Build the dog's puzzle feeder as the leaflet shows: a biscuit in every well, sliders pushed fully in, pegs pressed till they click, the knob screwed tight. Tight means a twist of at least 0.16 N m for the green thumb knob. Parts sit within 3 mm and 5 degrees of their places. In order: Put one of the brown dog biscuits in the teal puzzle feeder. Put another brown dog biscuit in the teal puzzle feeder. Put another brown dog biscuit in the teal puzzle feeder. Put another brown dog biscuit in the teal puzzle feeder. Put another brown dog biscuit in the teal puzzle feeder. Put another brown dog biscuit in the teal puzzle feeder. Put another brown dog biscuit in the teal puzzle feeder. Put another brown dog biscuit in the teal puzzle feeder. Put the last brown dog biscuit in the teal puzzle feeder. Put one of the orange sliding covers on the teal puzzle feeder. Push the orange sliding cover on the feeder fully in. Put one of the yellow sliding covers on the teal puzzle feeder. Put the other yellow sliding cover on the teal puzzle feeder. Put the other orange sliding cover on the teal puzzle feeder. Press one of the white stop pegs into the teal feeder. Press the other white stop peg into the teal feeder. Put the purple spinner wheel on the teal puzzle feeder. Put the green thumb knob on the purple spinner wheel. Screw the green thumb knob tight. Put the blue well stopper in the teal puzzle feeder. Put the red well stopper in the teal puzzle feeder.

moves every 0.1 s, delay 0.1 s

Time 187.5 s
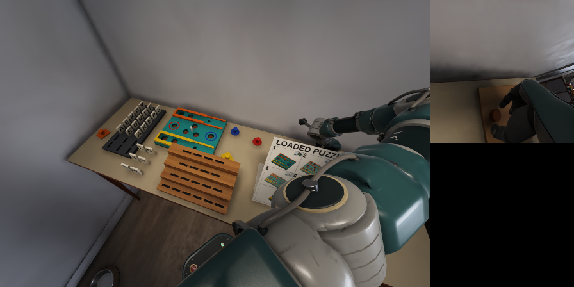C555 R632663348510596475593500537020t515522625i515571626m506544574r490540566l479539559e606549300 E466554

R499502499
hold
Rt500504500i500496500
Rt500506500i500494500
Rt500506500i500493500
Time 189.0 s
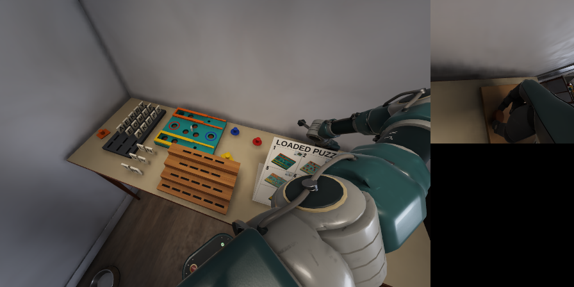C555 R632665348510596476593500538009t515529624i516563626m506544570r490540562l479540556e605550301 E466554

R499498499t501505499m500500497r500501498l500501498
R497492500m500500499l500501499
R493486502500499501500i500495499r500502500
R481481507500496501500m500500501l500500501
R468479512500492500500
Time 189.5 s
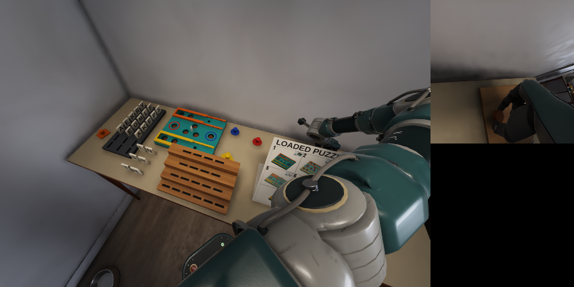C555 R631662349510596476592500538010t515528625i516563626m507544567r490541559l479541553e606548299 E466554

R459478516500488499500
R455478518500485500500
R453479519500483500500
R453481518500482500500
R450484517500482500500t501506498i501493498
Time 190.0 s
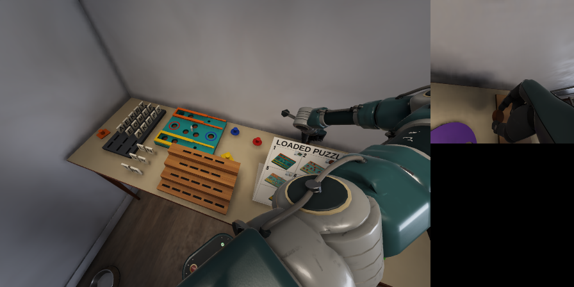C555 R610650358515596478581500559010t515528625i515563626m507544568r490542560l478541554e607546297 E466554

R449486516501483500500
R448490516501485500500t500505499i501494499
R448492515500486501500
R447494513500485501500
R447496512500484500500
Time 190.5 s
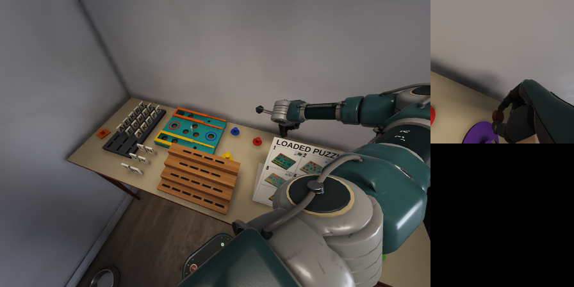C555 R583644367521597485559500580010t515528624i516563626m507544568r490542560l478541554e604550302 E466554

R448497511500483500500
R450498511500482500500
R453499510500482500500e486510516
R454500508501482500500e485507516
R455500508501482500500e485510514
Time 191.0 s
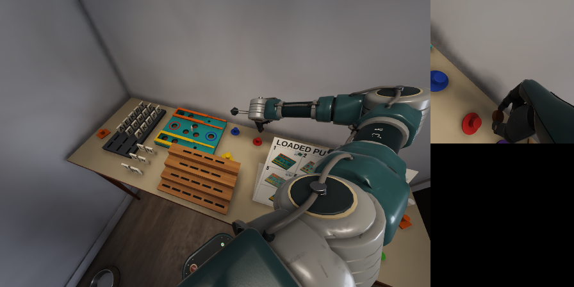C555 R556643374525597491531501595010t515528625i516563626m507544568r490542560l478541554e597557311 E466554

R456502508500482500500e485512513
R456502507500482500500e485509513
R455501507501482500500
R453500507501482501500
R452501507500482501500
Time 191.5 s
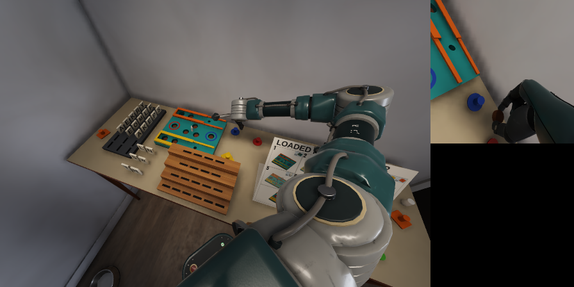C555 R531643379526596501497500600010t515528625i516563626m507544568r490542560l479541554e588562319 E465554

R450500507500482500500
R447500506500483500500
R449499504500483500500
R452498502501483500500
R457496500501483501500e479503510
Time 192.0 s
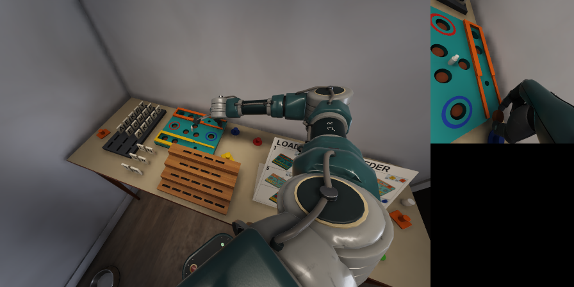C555 R507644383525597508467501594010t515528625i516563626m507544568r490542560l479541554e574568327 E465554

R462496497501484501500e482501508
R471496495500487500500e486500506
R480496494500492500500
R490497496500496501500
hold
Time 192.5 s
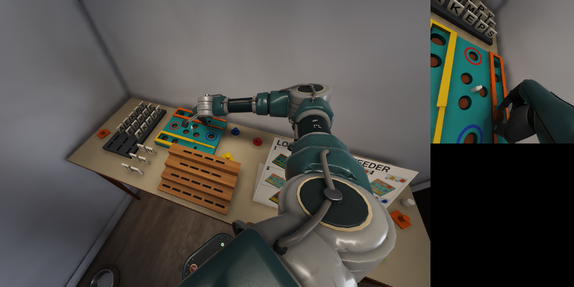C555 R487643383522597515442500582010t515528625i516563626m507544568r490542560l479541554e566569331 E465554

R500499499
hold
hold
B502504496
B507511489
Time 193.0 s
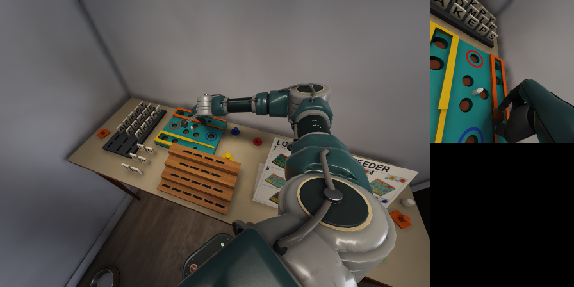C555 R485642383520597515441500581010t515528625i516563626m507544568r490542560l479541554e566569331 E466554

B512519480
Rt501506499 B517527473
B522534466
B527539460
B530544454
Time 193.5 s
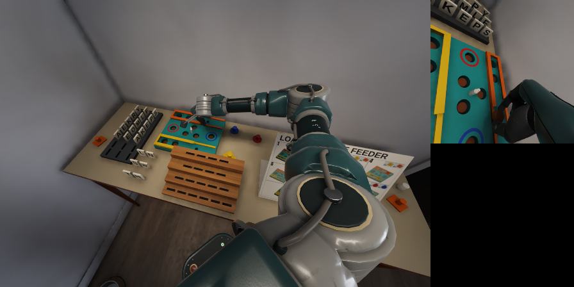C555 R484642383520597515441500581010t515528625i516563626m507544568r490542560l479541554e565569332 E465554

B533549449
B536552445
B538554442
B539556440
B540557439
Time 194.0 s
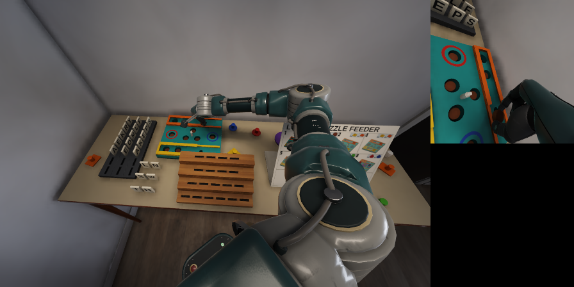C555 R485642383520597515441500581010t515528625i516563626m507544568r490542560l479541554e566569333 E465554

B540557440
B538555442
B536553444
B534549448
B531545452
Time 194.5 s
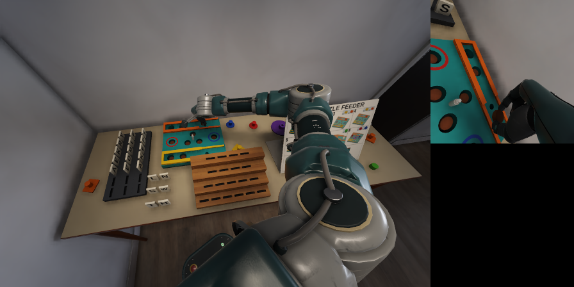C555 R485642383520597515441500581010t515528625i516563626m507544568r490542560l479541554e566569331 E466554

B527540458
B523534464
B518528471
B513521479
B508513487
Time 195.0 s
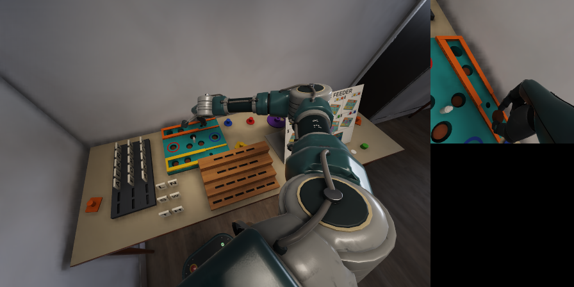C555 R486642383520597515441500581010t515528625i516563626m507544568r490542560l479541554e567569331 E466554

B504506494
hold
hold
hold
hold
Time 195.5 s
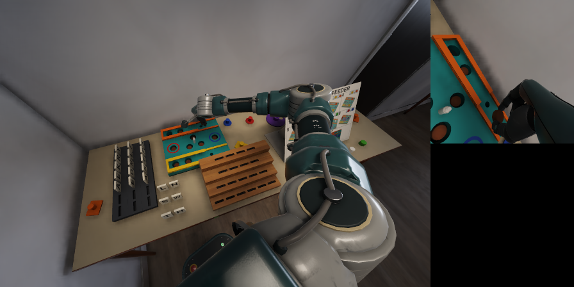C555 R485642383520597515441500581010t515528625i516563626m507544568r490542560l479541554e566569331 E465554

R494500500500494500500
R490501502500487500500
R488502502500484500500
R487502501500482500500
R487501501501481500500
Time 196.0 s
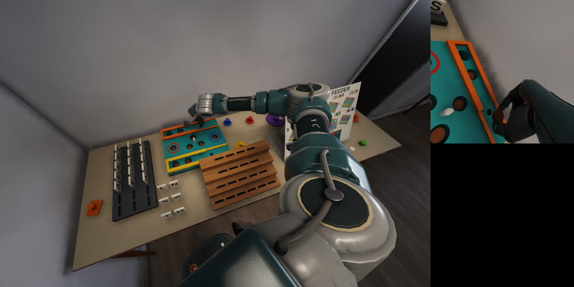C555 R482643384518597518429500570010t515528625i516563626m507544568r490542560l479541554e565569331 E466554

R487501500501482500500
R486502499500483500500
R483502499500483500500
R476503498500484500500
R470504496500484500500
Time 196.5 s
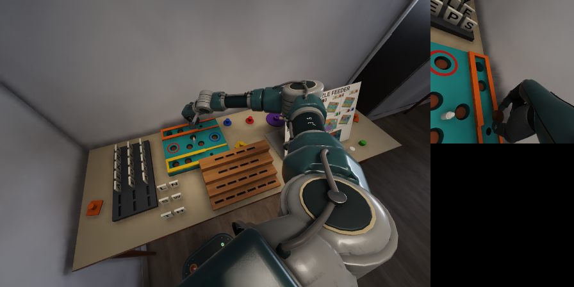C555 R472645384510597523408500540010t515528625i516563626m507544568r490542560l479541554e561568333 E466554

R467505494500483500500e473499507
R467505492501482500500
R467505491501481500500
R468506490500481500500
R469506490500482500500
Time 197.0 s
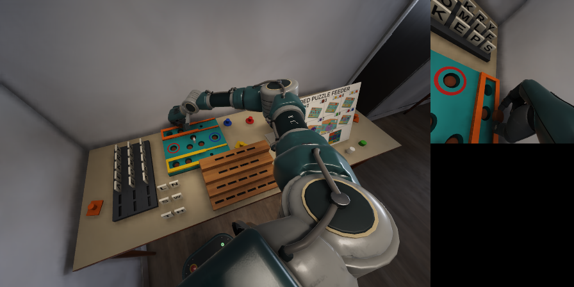C555 R455648382502597526400501508010t515528625i516563626m507544568r490542560l479541554e547569336 E466554

R471507491500483500500t502506498i500494498
R476509493501483500500t502507498i500493498
R481511494501483500500m500500499
R487513495501487500500r499500499l500500499
R491514496500493500500t500506499i501493498
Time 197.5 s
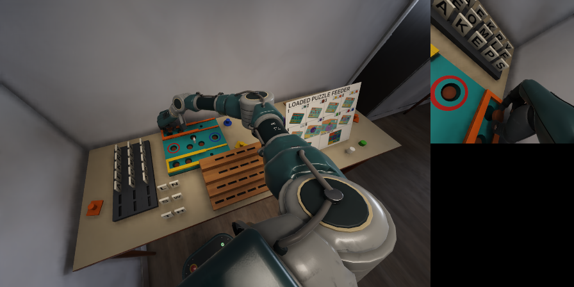C555 R442653378495597525402500479010t516529624i515563626m507544567r490542560l479541554e533578334 E466554

R496509497
hold
hold
Rt500506499i501495499
Rt500505499l501500501
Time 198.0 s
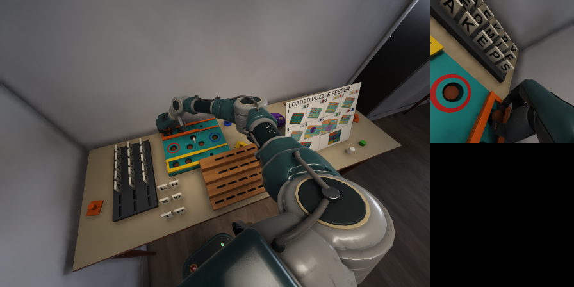C555 R439657378493597525404500473010t516528625i515562626m507544567r490542559l478541553e529581333 E466554

Rt500506499m500500501r500500501
R501498498
hold
hold
hold
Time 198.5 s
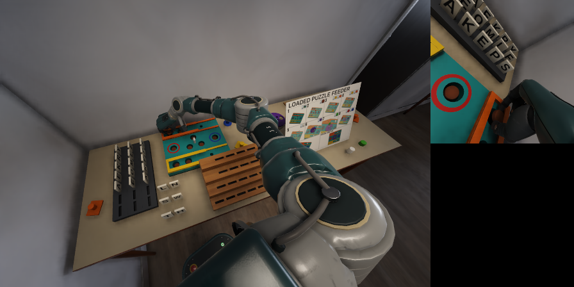C555 R440657378493597525404500473010t516528625i516563626m507544568r490542560l479541554e530581333 E466554

R499502500
R498504501
R499506500
R500506499501499500500t500504499i500496499
R500504498t500501500i500499500
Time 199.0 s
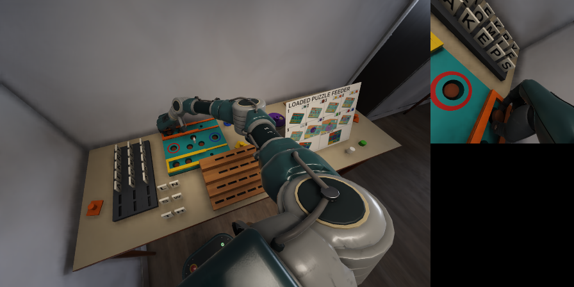C555 R440659379493597525404500473010t516528625i516563626m507544568r490542560l479541554e528582332 E466554

Rt500499500i500501500
Rt500499500
Rt500498500i500502500
Rt500498500i500503500
Rt500496500i500507500m500500501r500500501l500500501
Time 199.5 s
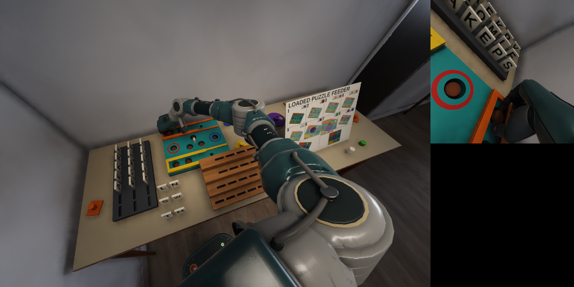C555 R439659379493596525404500472013t515526625i516563626m507544568r490542560l479541554e528583332 E466554

Ri499507500m500499503r500500502l500500502
Rt500497499m500499504
Ri499504499r500500502l500500502
Rt500500499m500500502r500500502
Rt500503500m499500502r500500502l500500502
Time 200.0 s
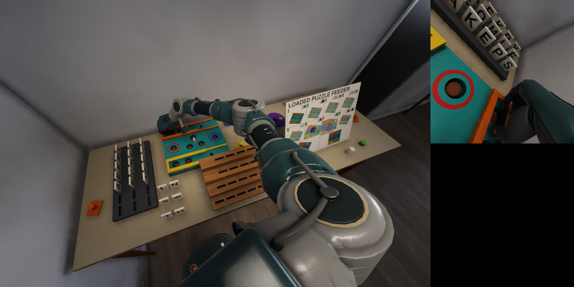C555 R439660379493596525404500472018t515522624i515568625m507543571r490542562l478540556e528583332 E466554

Rr500500502
Ri500503501m500501502
Rr500499501l501499501
R499498498t500502500i500501501
R498491497t500505499i500497500m500500497r500499498l501499499
R497482494500500501500t500505499m500500498r500500498l500500498e506489505
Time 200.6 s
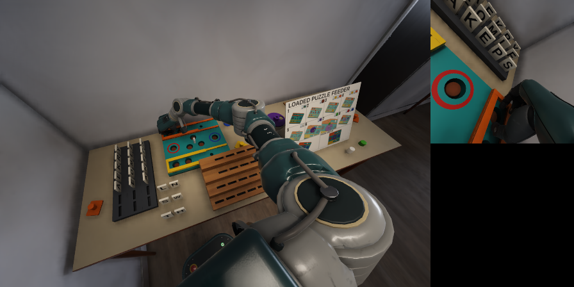C555 R439659378493597525404500472015t515526624i515569625m507544574r490541565l479540559e528583332 E465554

R492472486500501501500t500502500i500498500
R487466477t500496500i500503500m500500501r500500501l500500501
R480466468500502500500t500493501i500505501m500500502r500500502
R477472462
R474480456500502500500r500500502l500500501e491482504
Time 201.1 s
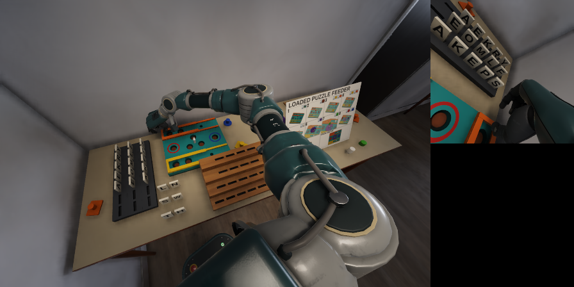C555 R432644368493596526403499474017t515524624i515570625m507544573r490541565l478539559e532573336 E465554

R472486453e484483503
R472491452499502500500e479489501
R473494452e480498498
R473496451e477502496
R472498451499501500500e473502495
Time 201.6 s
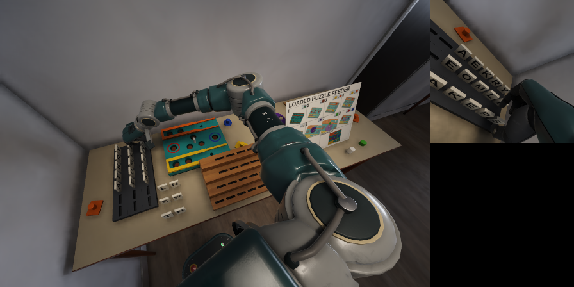C555 R418638343493596525403499477020t515523624i515571626m507544574r490541566l478539559e524566337 E466554

R472499451498502500500e470506493
R472499452496502499500e470508491
R472500453495502499500e469507489
R471501454495501499500
R470503454495501499500
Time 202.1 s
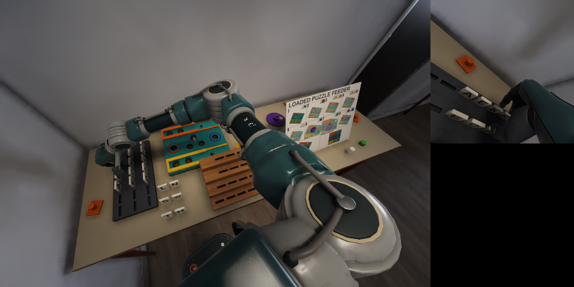C555 R403638318496598520402500480020t515523624i515571626m507544574r490541566l478539559e508568333 E466554

R470504454495502499500
R468506456495503500500
R466509459496504500500
R466514467496505499500
R468517475495505499500e470520468
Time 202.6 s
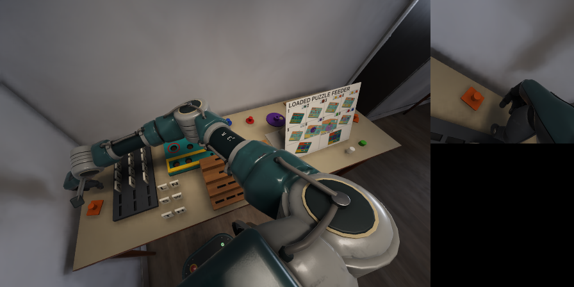C555 R386642295498599511401500485020t515523624i515571626m507544574r490541566l478539559e490575321 E465554

R476517484495504500500e481519474
R487514491496502500500e489514482
R495507497e494507491
R499502498499500501500
hold
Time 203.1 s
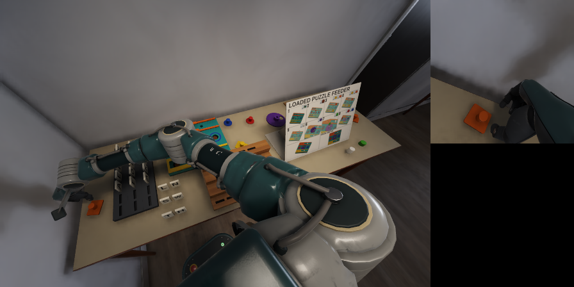C555 R377649288500600504401500490020t515523624i515571626m507544574r490541566l478539559e480582310 E466554

hold
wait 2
R501500500
R502500500
hold
R501500499
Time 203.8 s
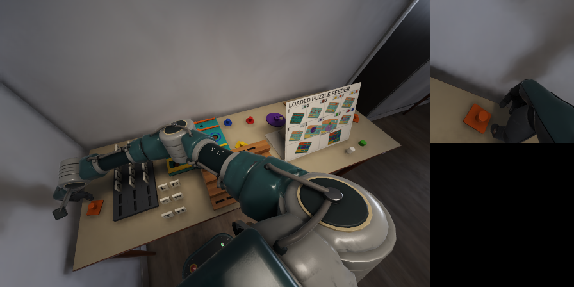C555 R377649289499600504401500490020t515523624i515571626m507544574r490541566l478539559e480583310 E466554

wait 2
R500507497498500499500
R499515496497500499500
R498521494
R498523493499499500500
R499522494
